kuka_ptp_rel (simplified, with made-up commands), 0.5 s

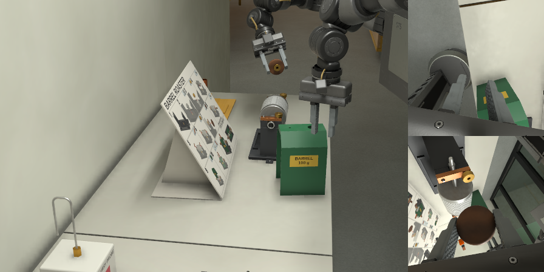R joints 101 75 -97 104 -68 51 50, 417 -357 235, -14 77 -62, -97 3 24, 51. L joints 134 34 -126 126 -63 23 -131, 434 254 248, 0 0 -100, 80 -61 0, 31. Torso joints 840. Base. Camera 817 1482 754, -7 -92 -38, -100 9 -3

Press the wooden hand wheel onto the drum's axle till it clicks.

R: PTP_REL {A1 -12.63, A2 1.69, A3 -4.29, A4 -7.48, A5 4.32, A6 -2.35, A7 2.33}
R: GRIP(41.2)
L: PTP_REL {A1 -0.02, A2 0.16, A3 -0.02, A4 0.27, A5 0.03, A6 -0.20, A7 0.11}
SET_torso({t1 1.0})
